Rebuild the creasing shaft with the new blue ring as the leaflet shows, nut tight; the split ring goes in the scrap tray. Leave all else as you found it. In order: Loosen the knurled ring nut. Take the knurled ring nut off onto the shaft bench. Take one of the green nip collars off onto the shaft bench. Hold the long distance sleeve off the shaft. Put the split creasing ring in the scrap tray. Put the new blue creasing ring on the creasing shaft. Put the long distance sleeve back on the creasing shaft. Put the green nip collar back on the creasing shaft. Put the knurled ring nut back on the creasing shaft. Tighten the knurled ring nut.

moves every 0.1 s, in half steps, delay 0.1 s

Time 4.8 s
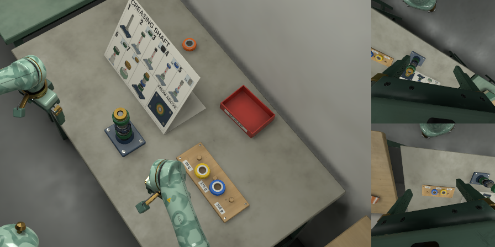C563 R492849364500600500418500557110e512805295 L403843431500600500419500558110e337808407

hold
L500498498
B502501501
R500498498 B505501503
B507501505
R500500500 B509502506
B512503507
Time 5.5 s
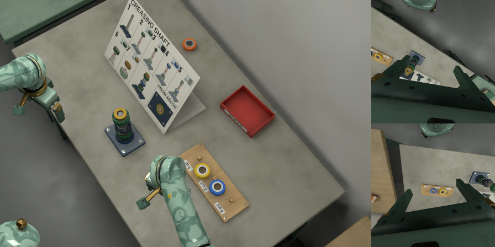C563 R492849367500600500417500556110e513805298 L402843433500600499418500558110e337808408

L498500500 B514504508
B516504509
B517504511
B519505512
B521505513
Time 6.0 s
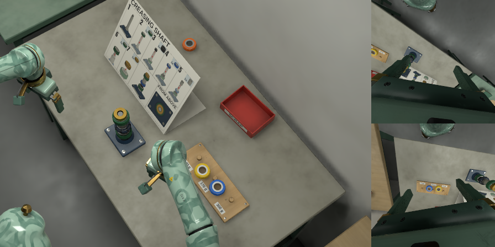C563 R492849379500600500416500554110e516805309 L400843441500600499416500555110e336808413

B522505514
B524506514
B525507515
B525507516
B526506516
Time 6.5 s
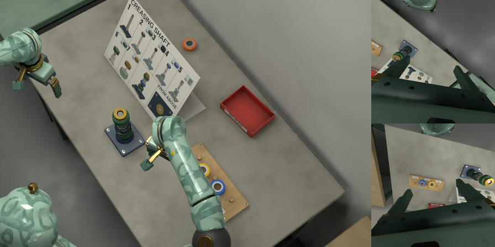C563 R492849396500600500413500549110e519805327 L397843453500600499414500550110e334808422

B527506516
B527507516
B526507516
B526507516
B526506516
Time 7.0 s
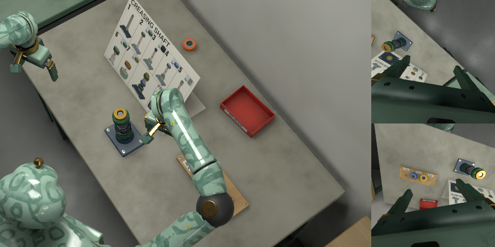C563 R490849415500600500410500544110e521805348 L392843467500600499411500545110e331808432

B526506516
B525506515
B523506514
B522506514
B521505513
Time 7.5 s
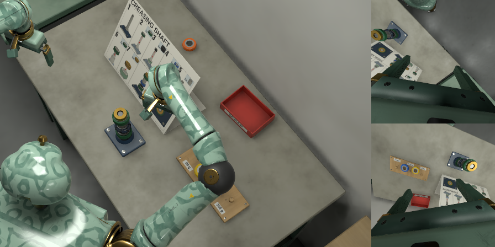C563 R488849433500600500408500539110e523805368 L387843479500600499408500540110e328808441

B520505512
B518505511
B516504510
B513503508
B511503507
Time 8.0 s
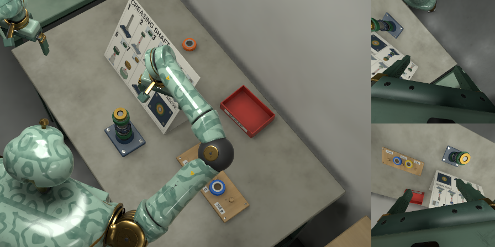C563 R485849446500600500406500535110e523805383 L382843488500600499407500536110e325808448

B509502506
B507501504
B505501503
hold
hold
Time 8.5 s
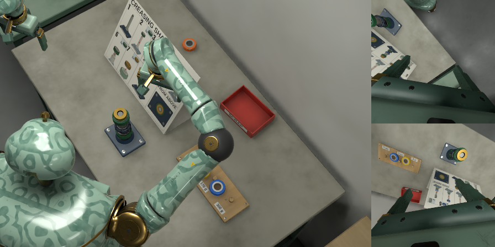C563 R484849451500600500406500533110e523805390 L381843491500600499406500535110e324808450

hold
hold
hold
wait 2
R506498483 L509502493500522500460
R515500464 L521506488500546500460
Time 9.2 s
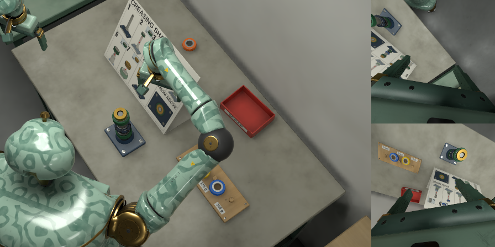C563 R484849451500600500406500533110e523805390 L381843491500600499406500535110e324808450

R526500439 L532512481500570500460
R537498418 L540514476500586500500
R539498406 L544516474500598502500
R537498406 L546516474502604500500
R529500427 L548518473500606500476
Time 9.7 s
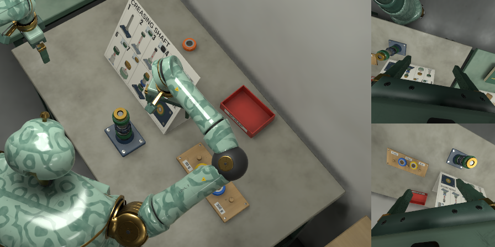C563 R492849435500600501406500533110e533807376 L389846487499600499447500585090e327813455

R520500452 L546518474500606500500e528522519
R510498477 L546518474500606500500e528516515
L546516474500606500500e531508513
L548516473500606500500e536512515
L548516473500606500500e536516515
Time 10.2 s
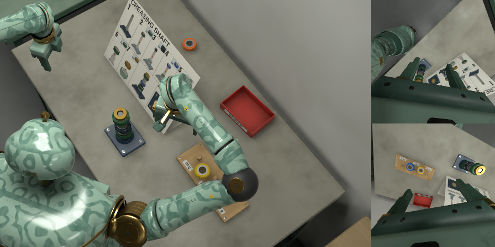C563 R497849424500600500406500533110e538809365 L401851480500600500541500591066e335818460

L548518473500606500500e538518515
L548518473500606500500e540520514
L548518471500606500500e539518512
L546516472500606500500e541516510
L546516474500606500500e541514508
